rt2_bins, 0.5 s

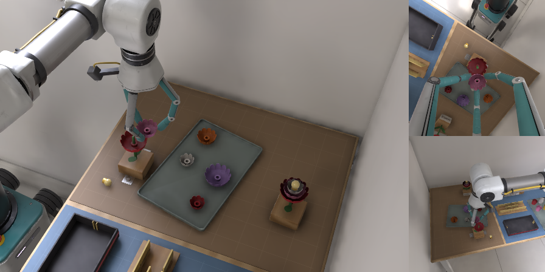R 513 121 933, 0 4 -100, -8 100 4, 40, tips 0 -25 200, 24 13 199, -24 14 200. Camera 923 -502 1787, -26 59 -76, 90 44 3

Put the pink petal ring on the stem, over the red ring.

0 117 121 121 129 128 128 200 128 128 128 128 128 128 128 128 128
